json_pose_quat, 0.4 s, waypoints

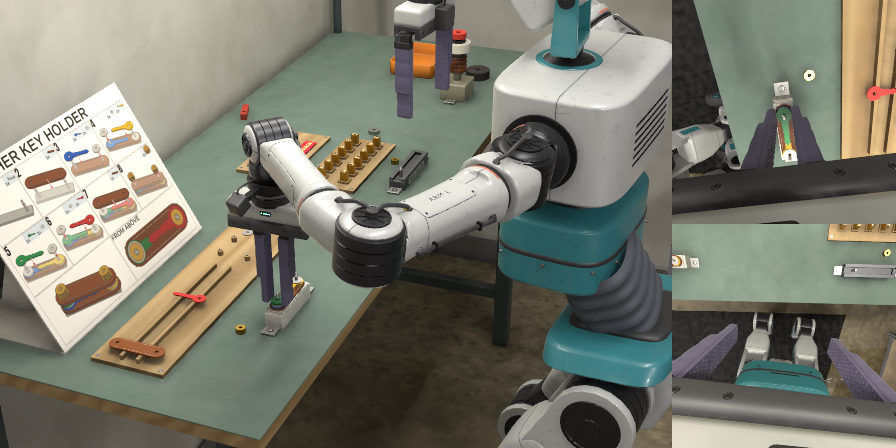R 304 27 266, 0 0 -100, 0 -100 0, 128. L 378 380 53, 0 0 -100, 99 14 0, 21. Base. Camera -460 1591 963, 45 -75 -47, -86 -50 -3
{"right": {"position": [0.304, 0.027, 0.266], "rotation": [0.000, -1.000, 0.000, 0.000], "gripper": 0.128}, "left": {"position": [0.378, 0.380, 0.053], "rotation": [0.000, -0.656, -0.755, 0.000], "gripper": 0.021}, "base": [0.000, 0.000, 0.000]}

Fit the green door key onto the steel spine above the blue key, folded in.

{"left": {"position": [0.378, 0.380, 0.050], "gripper": 0.036}}
